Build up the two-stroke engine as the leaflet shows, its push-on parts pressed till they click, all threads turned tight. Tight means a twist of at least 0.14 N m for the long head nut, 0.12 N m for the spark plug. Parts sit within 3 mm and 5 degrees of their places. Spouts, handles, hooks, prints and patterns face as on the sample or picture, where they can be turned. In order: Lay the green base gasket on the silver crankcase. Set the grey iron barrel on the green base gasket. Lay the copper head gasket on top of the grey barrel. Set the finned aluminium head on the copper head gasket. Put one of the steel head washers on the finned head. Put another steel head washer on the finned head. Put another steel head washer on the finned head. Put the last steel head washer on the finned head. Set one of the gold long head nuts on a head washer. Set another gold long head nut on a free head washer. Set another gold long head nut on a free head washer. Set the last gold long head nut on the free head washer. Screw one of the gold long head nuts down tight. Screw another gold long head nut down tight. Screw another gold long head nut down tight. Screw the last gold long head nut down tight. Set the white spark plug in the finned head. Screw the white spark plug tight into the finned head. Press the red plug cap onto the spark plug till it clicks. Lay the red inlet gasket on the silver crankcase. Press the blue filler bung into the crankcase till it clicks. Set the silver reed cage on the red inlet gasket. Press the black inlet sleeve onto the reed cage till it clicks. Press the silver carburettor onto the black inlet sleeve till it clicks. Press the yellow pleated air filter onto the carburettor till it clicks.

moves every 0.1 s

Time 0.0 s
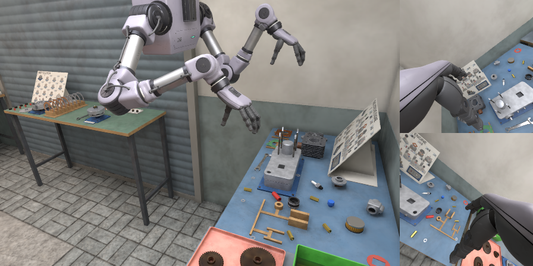C524 R529585451500600500589500454096t515488623i526605624m505606625r484606622l460602603e428557454 L590550532500600500411500546096t515512623i526395624m505394625r484394622l460398603e532568573

hold
R505497500500499497500
R512492500499498492500
R516487500498498489500
R518486501498497488500
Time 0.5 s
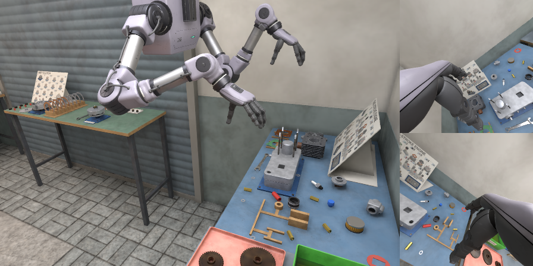C524 R534581451512599498590489457096t515488623i526605624m505606625r484606622l460602603e428557454 L590550532500600500411500546096t515512623i526395624m505394625r484394622l460398603e532568573

R519485501498497487500
R519485501498497486500
R517484501498497487500
R516483502498497487500
R515482502498497487500
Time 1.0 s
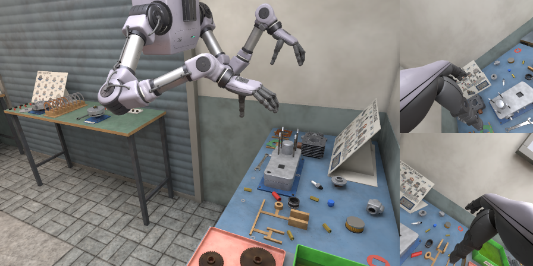C524 R545572452536593496586465463096t515488623i526605624m505606625r484606622l460602603e428557454 L590550532500600500411500546096t515512623i526395624m505394625r484394622l460398603e532568573

R514481502498497486500
R514480503498497486500
R513481503498497487500
R512480503498497487500
R510479503498497487500
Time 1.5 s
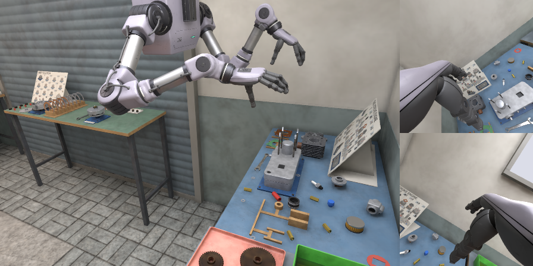C524 R553561453558581496577444470096t515488623i526605624m505606625r484606622l460602603e428557454 L590550532500600500411500546096t515512623i526395624m505394625r484394622l460398603e532568573

R509479504498497487500
R508478505498496487500
R507478505498497487500
R506478504498497487500
R505478505498497487500
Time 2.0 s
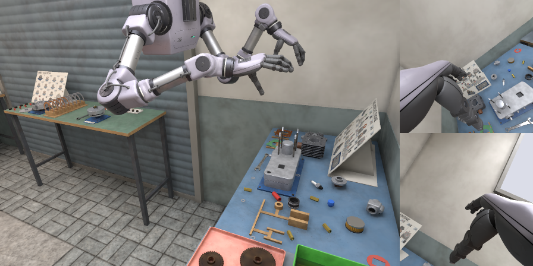C524 R557548456576565497563426477096t515488623i526605624m505606625r484606622l460602603e428556454 L590550532500600500411500546096t515512623i526395624m505394625r484394622l460398603e532568573

R504477505498497486500
R502477505498497487500
R501477505498497487500
R500477505498497487500
R499478506498497487500e498494496
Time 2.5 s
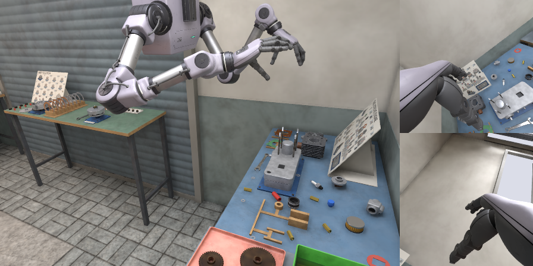C524 R559534459590544500543412483096t515488623i526605624m505606625r484606622l460602603e427555453 L590550532500600500411500546096t515512623i526395624m505394625r484394622l460398603e532568573

R499480506498497488500e498493495
R500487504499498492500
R500495501
R500499500
hold
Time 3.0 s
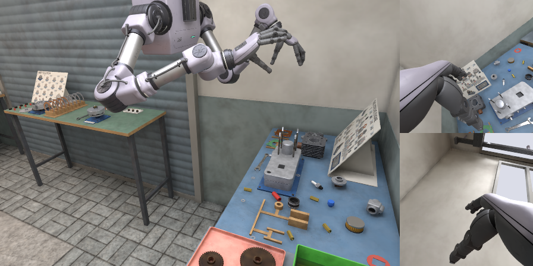C524 R559529460594535502535408485096t515488623i526605624m505606625r484606622l460602603e427553452 L590550532500600500411500546096t515512623i526395624m505394625r484394622l460398603e532568573

R500500500500500500500
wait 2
R500500501501499500500
R499499504504498500500
R498498506506497500500
R498496508508496499500
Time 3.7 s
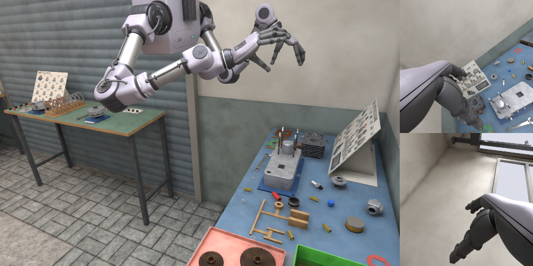C524 R558529462593535507536409480096t515488623i526605624m505606625r484606622l460602603e427553452 L590550532500600500411500546096t515512623i526395624m505394625r484394622l460398603e532568573

R497495510511495499500
R497494513514494499500
R495492514516493499500
R494490515519491499500e499502502
R493488516520490499500
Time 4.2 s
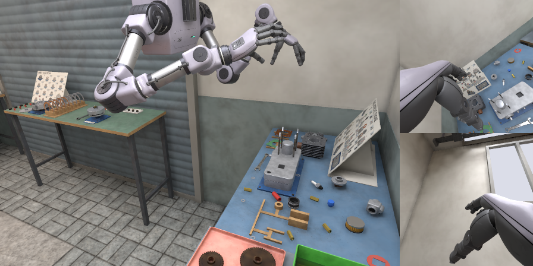C524 R555524470591528529539418459096t515488623i526605624m505606625r484606622l460602603e427554452 L590551532500600500411500546096t515512623i526395624m505394625r484394622l460398603e532568573

R492486516522490498500
R491483515525489498500
R490481514527488499500
R488479513529488499500
R487477510531487498500
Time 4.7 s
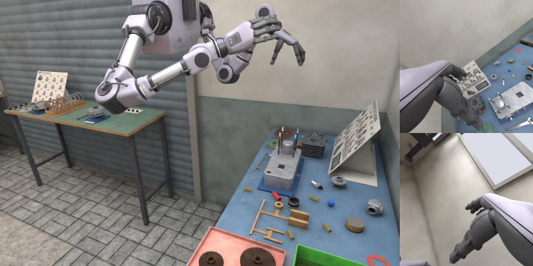C524 R550513479582504557549445433096t515488623i526605624m505606625r484606622l460602603e426556454 L590550532500600500411500546096t515512623i526395624m505394625r484394622l460398603e532568573

R487476507533486498500
R486474503534486498500e498502502
R486474499536486499500e499507505
R486474496538485499500e499505506
R486475491539484499500e499504505
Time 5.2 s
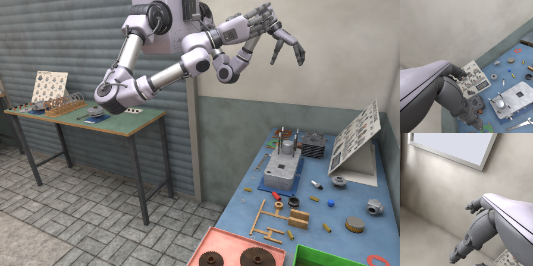C524 R542498479564460565569493428096t515488623i526605624m505606625r484606622l460602603e425556455 L590550532500600500411500546096t515512623i526395624m505394625r484394622l460398603e532568573

R488478486541484499500e499506505
R490481481542484500500e500506506
R491484478542484500500e499505507
R493489474543484500500
R495494472543484501500
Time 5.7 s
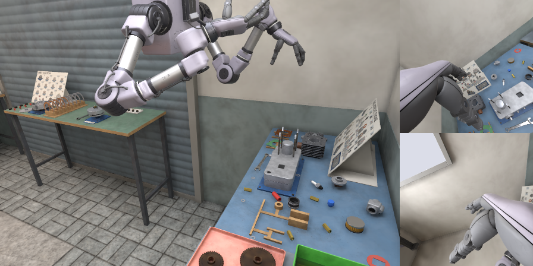C524 R536488466549419533586539466096t515488623i526605624m505606625r484606622l460602603e424559458 L590550532500600500411500546096t515512623i526395624m505394625r484394622l460398603e532568573

R498500471543484501500
R500505471544485502500
R502511472544485503500
R505516473544485503500
R507522474545485503500
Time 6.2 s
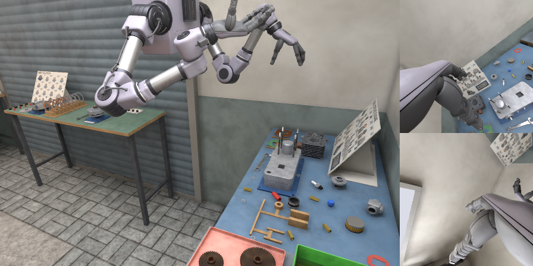C524 R538493449553418477584545531096t515488623i526605624m505606625r484606622l460602603e423560460 L590550532500600500411500546096t515512623i526395624m505394625r484394622l460398603e532568573

R510528474547487504500e501507507
R511535476548489506500
R514544479550490508500
R515551483553491509500
R516560489557493512500
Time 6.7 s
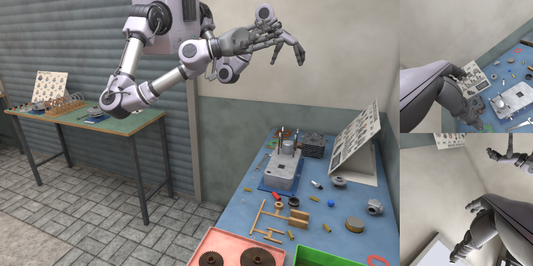C524 R546518436570474433570503572096t515488623i526605624m505606625r484606622l460602603e424564464 L590550532500600500411500546096t515512623i526395624m505394625r484394622l460398603e532568573

R515566498558495516500
R513568509557495518500
R509561518552496519500
R505553524547497519500
R502545527541498519500
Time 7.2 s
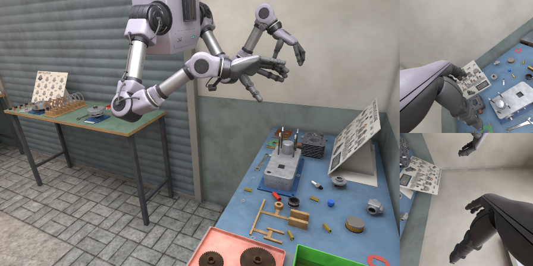C524 R551555445567560455573460556096t515488623i526605624m505606625r484606622l460602603e431571469 L590550532501600500411500546096t515512623i526395624m505394625r484394622l460398603e532568572

R499538529536498518500
R497531529531499517500
R495525529527499517500
R494521528524498516500
R494516525521498514500
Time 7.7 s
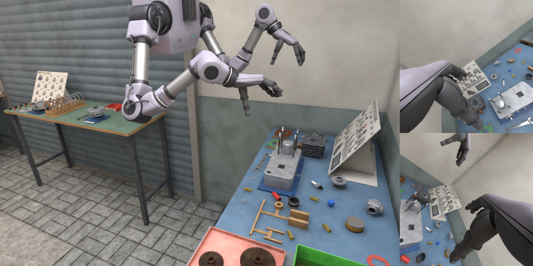C524 R548570460545589494584460537096t515488623i526605624m505606625r484606622l460602603e439575474 L590550533501600500411500546096t515512623i526395624m505394625r484394622l460398603e532568572

R494512522518498513500
R494509519515498511500
R494507516512499510500
R495505512508499508500
R497503509506499505500
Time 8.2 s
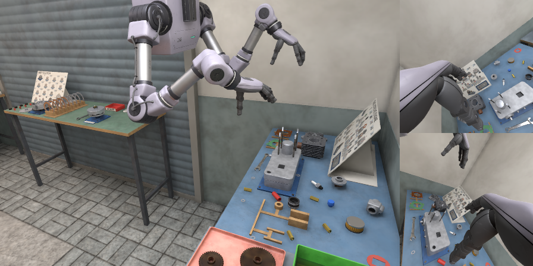C524 R544575471526595519590469530096t515488623i526605624m505606625r484606622l460602603e443576476 L590550532500600500411500546096t515512623i526395624m505394625r484394622l460398603e532568573

R498501505504500503500
R499501503502500502500
hold
R500500500
hold
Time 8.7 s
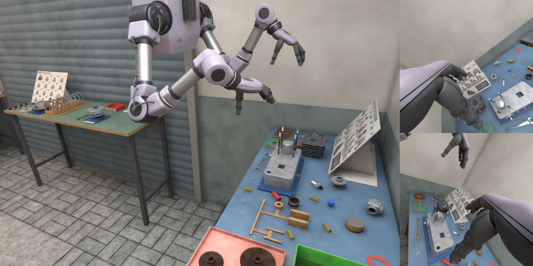C524 R543576473523595522591471529096t515488623i526605624m505606625r484606622l460602603e444577476 L590550532500600500411500546096t515512623i526395624m505394625r484394622l460398603e532568573

hold
Rm500499500
Rm500485500r501492501l500499501
Rm500453485r503462496l504480506
Ri500499500m500445465r505438470l511449497
Rm500458453r504447450l512439470
Rm500482464r502472454l508459452
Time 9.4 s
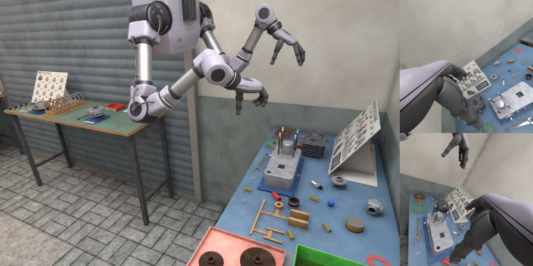C524 R543576473523595522591471529074t515488623i526604625m505549592r489545594l471551600e444577476 L590550532500600500411500546096t515512623i526395624m505394625r484394622l460398603e532568573

Rr500495473l502485463
hold
Rr500501495l500500495
R496500503501499502500l500501497 L501506504501499499500
R488500507502496505500l500501497 L504516510502498498500
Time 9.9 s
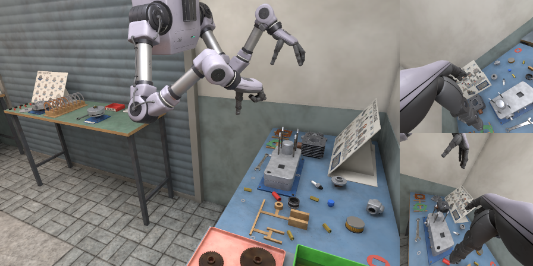C524 R543576473522595523591471530071t515488623i526604624m505544575r489540566l473537561e443576476 L590551533501600500411501545096t515512623i526395624m505394625r484394622l460398603e531569573

R479500512503494508500 L505526517504498497500
R474500516504492511500 L506531522505497496500
R471500518505491513500 L506533525506497495500
R469500520506491514500 L505534527507498494500
R467500521506490514500 L502534528508498494500
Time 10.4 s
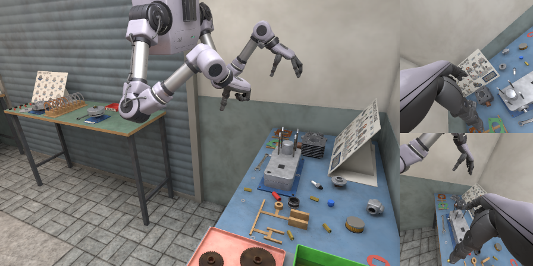C524 R528576482499595531590488541071t515488623i526604624m505543575r489540566l473537559e437572469 L594568545509599511409504541096t515512623i526395624m505394625r484394622l460398603e523578586

R468500520505490514500 L500533529508498494500
R471500518505491513500 L498532530508499494500
R475500516505493511500 L497531532508500493500
R483500511503495508500 L494530532509501493500
R492500505 L492529533510502494500
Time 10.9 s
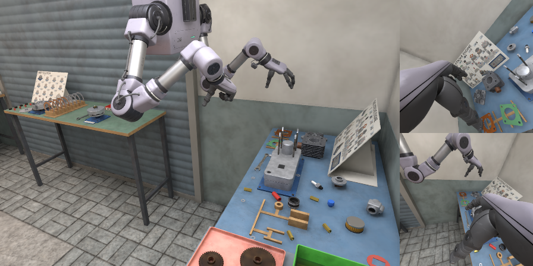C524 R512576491474589536584503553071t515488623i526604624m505543575r489540566l473537559e433569466 L592585563520594526409508541096t515512623i526395624m505394625r484394622l460398603e509585604

L490527533510504494500
L487525534510505493500
L483523534511506492500
L480522533511508492500
L478519531511509493500
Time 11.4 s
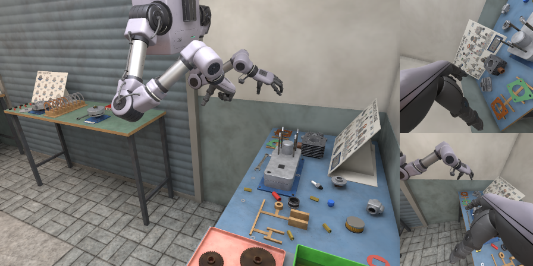C524 R512576492473589537584503554071t515488623i526604624m505543575r489540566l473537559e433569466 L585598582536584541416511552096t515512623i526395624m505394625r484394622l460398603e491585628

L477516528510510494500
L478512522508510495500
L481509517507509496500
L487505511505506498500
L494502505
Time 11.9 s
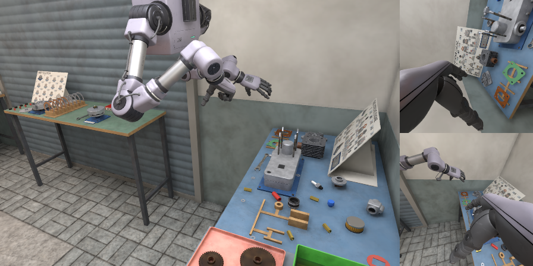C524 R512576492473589537584503554071t515488623i526604624m505543575r489540566l473537559e433569466 L575604593550574545426509567096t515512623i526395624m505394625r484394622l460398603e477577647

hold
hold
hold
B500500501
B501498506
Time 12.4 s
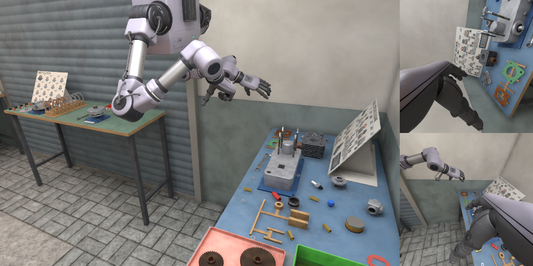C524 R512576492473589536584503554071t515488623i526604624m505543575r489540566l473537559e433569466 L574604594550574546426508567096t515512623i526395624m505394625r484394622l460398603e477577647

B503496513
B505495519
B507494526
L500500500 B509492533
B510490539
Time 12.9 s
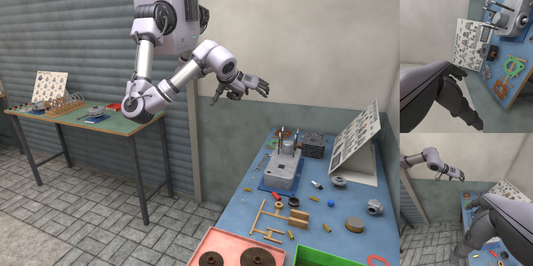C524 R521576492470589534578503562071t515488623i526604624m505543575r489540566l473537559e443569460 L573604599545574550420508560096t515512623i526395624m505394625r484394622l460398603e472577644

B511488544
B513487549
B515486554
B516485560
B517483566
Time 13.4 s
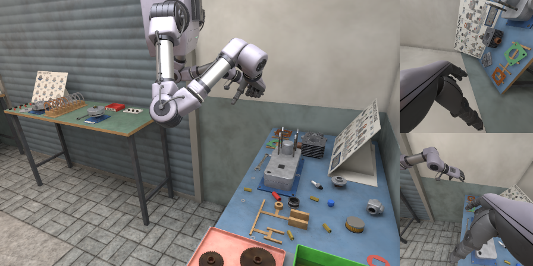C524 R540576494463589527564503577071t515488623i526604624m505543575r489540566l473537559e469569448 L569604610534574558410508542096t515512623i526395624m505394625r484394622l460398603e461577634

B518483569
B519482572
B520481574
B521480578
B522480581
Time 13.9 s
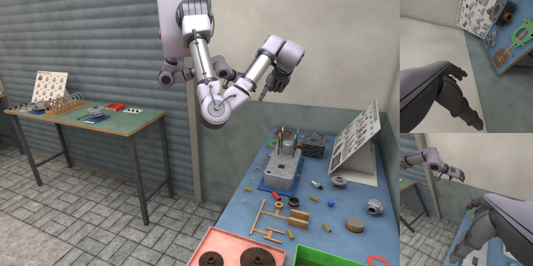C524 R564576504457589515540503592071t515488623i526604624m505543575r489540566l473537559e508569440 L559604624516574565402508515096t515512623i526395624m505394625r484394622l460398603e450577617

B522480583
B523479583
B522479583
B523479584
B523480583
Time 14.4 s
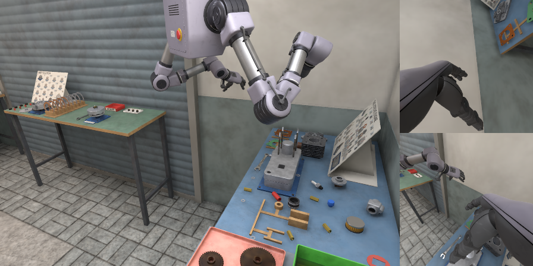C524 R586576523455589501509503600071t515488623i526604624m505543575r489540566l473537559e553569445 L545604635495574567402508483096t515512623i526395624m505394625r484394622l460398603e443577594

B523479584
B521480581
B521480579
B521481577
B520481575
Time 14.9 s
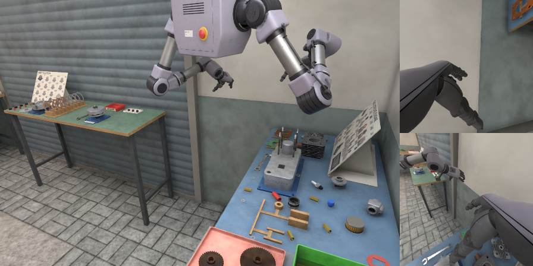C524 R601576547456589487479503598071t515488623i526604624m505543575r489540566l473537559e594569463 L528604642475574563411508455096t515512623i526395624m505394625r484394622l460398603e443577572

B519482573
B518483568
B517484564
B515485557
B514487553
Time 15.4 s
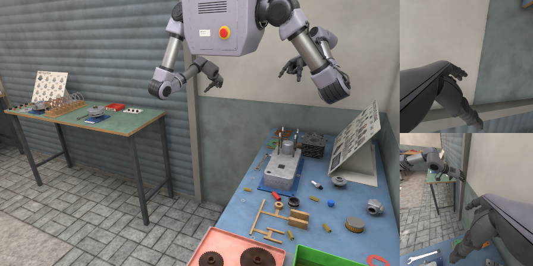C524 R608576569461589477456503590071t515488623i526604624m505543575r489540566l473537559e622569486 L514604643461574555425508435096t515512623i526395624m505394625r484394622l460398603e449577553

B512488547
B511489542
B509490537
B508492531
B506494524
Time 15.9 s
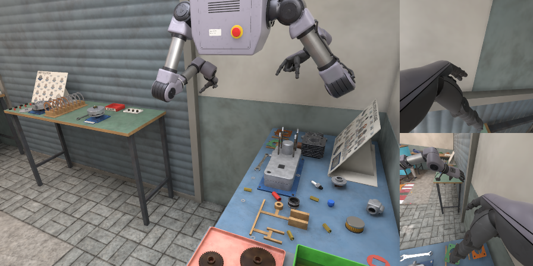C524 R609576582464589472443503582071t515488623i526604624m505543575r489540566l473537559e636569503 L505604642453574549435508425096t515512623i526395624m505394625r484394622l460398603e454577543

B505496517
B503497510
hold
hold
hold
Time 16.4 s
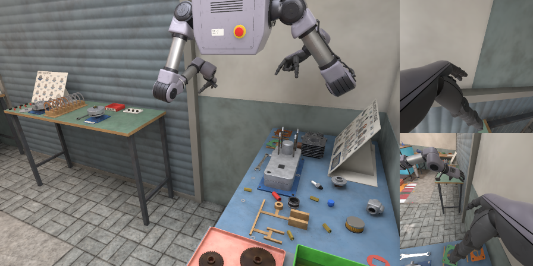C524 R609576585465589471441503581071t515488623i526604624m505543575r489540566l473537559e639569507 L504604641452574547437508423096t515512623i526395624m505394625r484394622l460398603e456577541

hold
hold
R500515500
R500532500
R498543500
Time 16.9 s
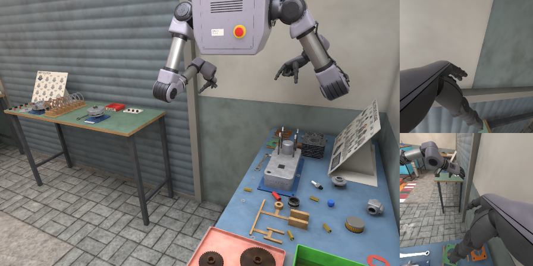C524 R609585585465589471441503581071t515488623i526604624m505543575r489540566l473537559e633573507 L504604642452574547437508423096t515512623i526395624m505394625r484394622l460398603e456577541

R500547500
R500550500
R500553500
R499552500
R500554500
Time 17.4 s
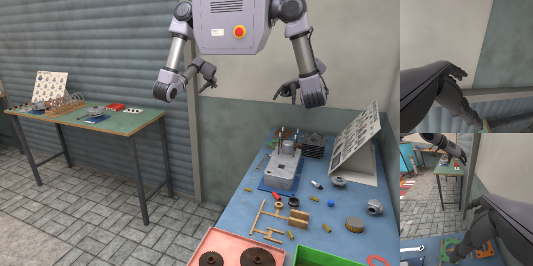C524 R609610585464589471441503581071t515488623i526604624m505543575r489540566l473537559e613582507 L504604642452574547437508423096t515512623i526395624m505394625r484394622l460398603e456577541

R500552500
R500553500
R500553500
R500552500
R500551500
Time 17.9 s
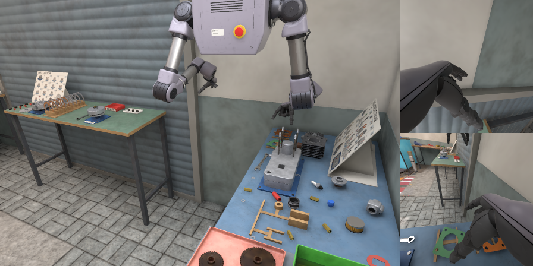C524 R609642585464589471441503581071t515488623i526604624m505543575r489540566l473537559e603585512 L504604642452574547437508423096t515512623i526395624m505394625r484394622l460398603e456577541

R500547500
R500540500
R500536500500501499500
R500530500
R500523500
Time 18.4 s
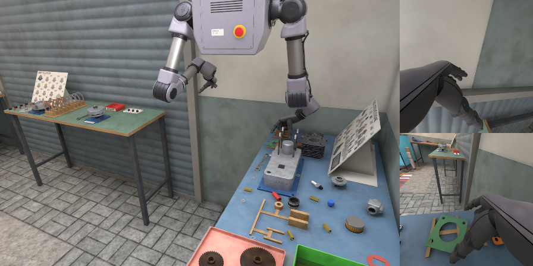C524 R608663584464589471442503581071t515488623i526604624m505543575r489540566l473537559e602585520 L504604642452574547437508423096t515512623i526395624m505394625r484394622l460398603e456577541

R500513500
hold
hold
R501500500
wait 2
R499508500
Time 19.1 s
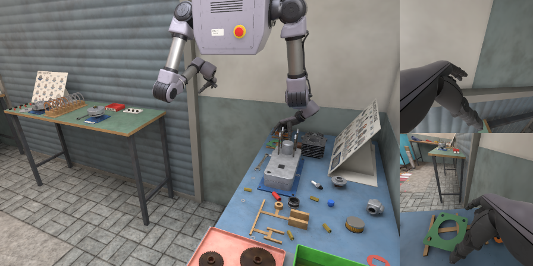C524 R609665585465589471442503581071t515488623i526604624m505543575r489540566l473537559e602585521 L504604642452574547437508423096t515512623i526395624m505394625r484394622l460398603e456577541

R499515500
R499515500
R500511500
R500507500
hold
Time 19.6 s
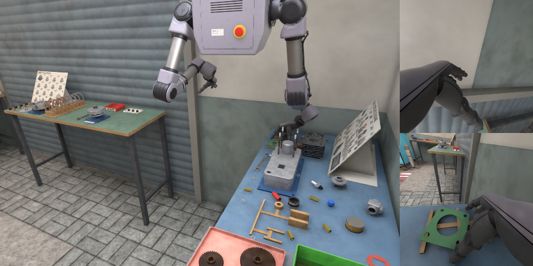C524 R608671584465589471442503581071t515488623i526604624m505543575r489540566l473537559e603585526 L504604642452574547437508423096t515512623i526395624m505394625r484394622l460398603e456577541

hold
hold
Rt500502500i499494501
Rt500505501i499491501
Ri499492501
Rt500506501i500494500
